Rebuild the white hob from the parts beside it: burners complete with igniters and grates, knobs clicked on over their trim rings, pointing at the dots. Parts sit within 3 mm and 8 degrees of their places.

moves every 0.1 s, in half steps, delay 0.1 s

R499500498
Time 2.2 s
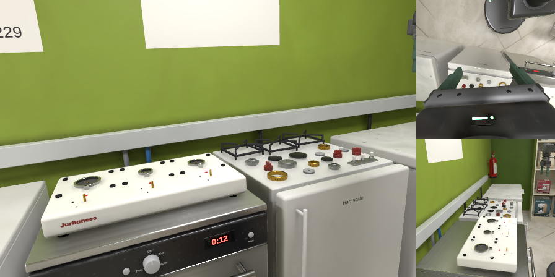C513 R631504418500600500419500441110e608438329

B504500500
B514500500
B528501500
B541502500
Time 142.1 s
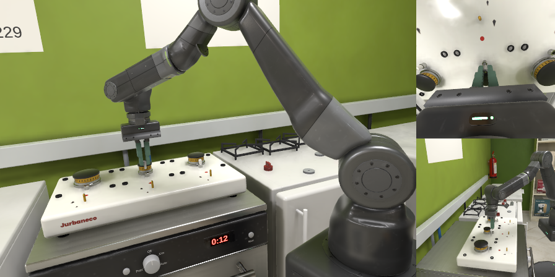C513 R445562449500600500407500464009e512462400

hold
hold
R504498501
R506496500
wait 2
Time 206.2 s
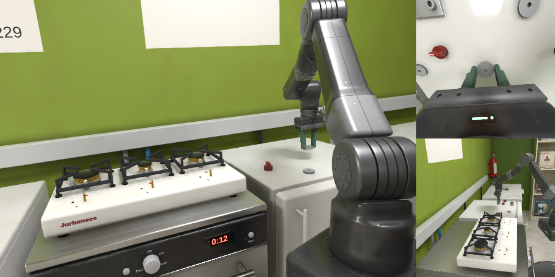C513 R591576513500600500407500464040e574463440

R395472417
R395474417
R395476415
R395478415
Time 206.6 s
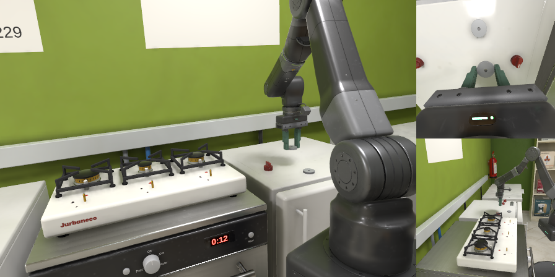C513 R568571496500600500407501464040e564453425

R395480415
R394480417
R394480417
R394482417
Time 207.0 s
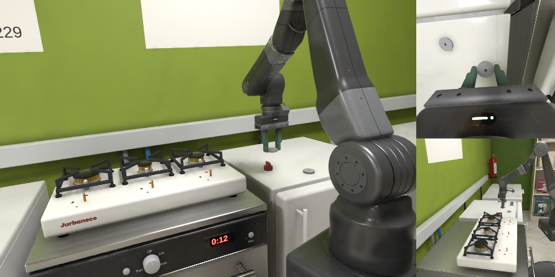C513 R545567479501600500407501464040e557447410

R393484415
R393486415
R395488417
R395488417
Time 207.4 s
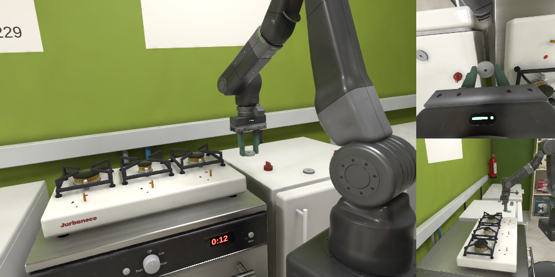C513 R523564461501600501407501464040e552444398

R394490417
R399494422
R410496431
R432502447
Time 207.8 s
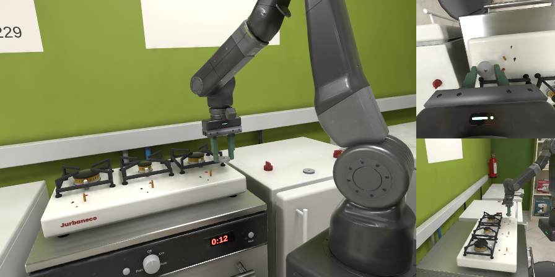C513 R502563445501600500407501464040e546444391

R454504466
R476504484
hold
hold
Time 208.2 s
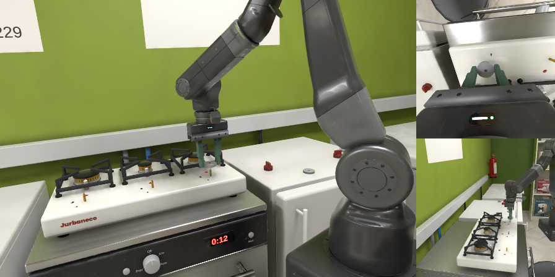C513 R495563441500600500407500464040e544444390

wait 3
R502500501
hold
R502500501
hold
hold
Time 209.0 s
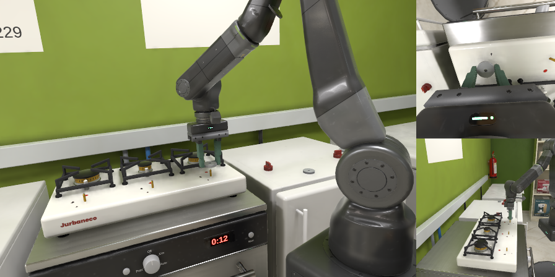C513 R495564441500600500407500464040e543444390

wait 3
R502508499
R502516499
R502518499
R502514499
hold
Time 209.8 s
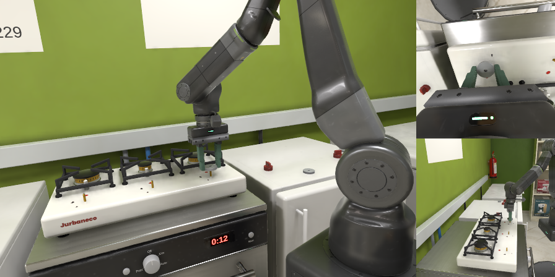C513 R496567441500600500407500464040e541445392

R502502499
hold
hold
R502508499
R502516499
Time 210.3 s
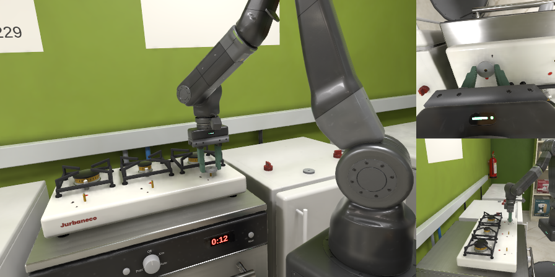C513 R496568441500600500407500464040e541445392

R500520500
R500518500
R501510498
hold
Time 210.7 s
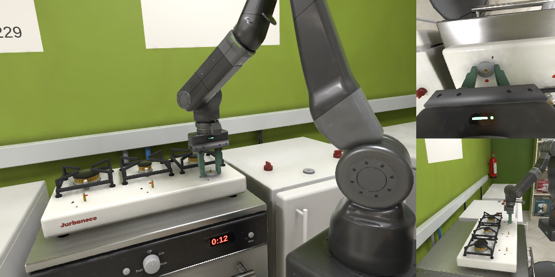C513 R495572441500600500407500464040e539446394

hold
R502500499
R502500499500500500515
hold
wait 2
